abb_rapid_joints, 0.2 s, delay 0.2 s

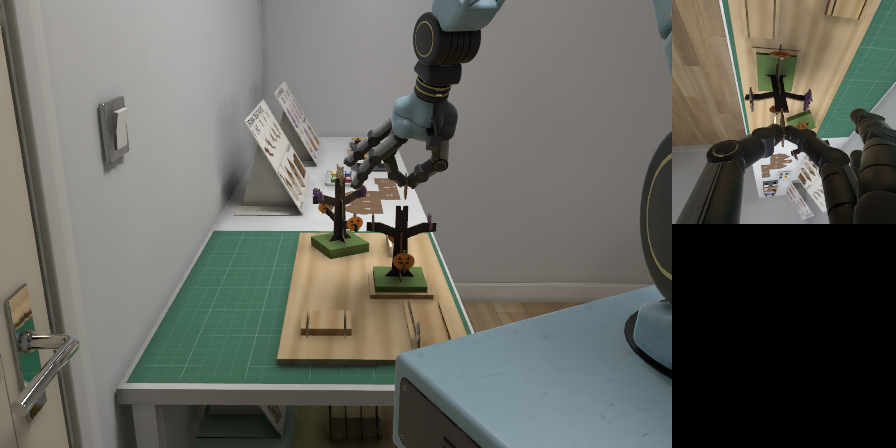R joints 29 32 18 106 -15 20 -67, 787 -174 245, 40 -3 -92, 40 91 14, 0, tips 0 -12 175, 30 95 176, 0 8 178, -30 108 170. Torso joints 585. Camera -169 453 538, 85 -42 -32, -45 -90 0
MoveAbsJ [28.7,32.3,17.7,106.4,-15.1,19.8,-67.1], vmax, fine, tool0;
g_MoveTo 0.0;
Set_thumb [0.0,-11.7,174.7];
Set_index [30.3,95.0,175.8];
Set_middle [0.0,7.9,177.6];
Set_ring [-30.3,107.7,170.2];
Set_torso [584.9];

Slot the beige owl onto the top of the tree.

MoveAbsJ [27.6,33.6,16.8,105.5,-15.6,19.0,-66.3], vmax, fine, tool0;
Set_thumb [0.0,7.1,165.6];
Set_index [30.3,94.8,176.0];
Set_middle [0.0,-23.2,159.4];
Set_ring [-30.3,103.9,172.8];
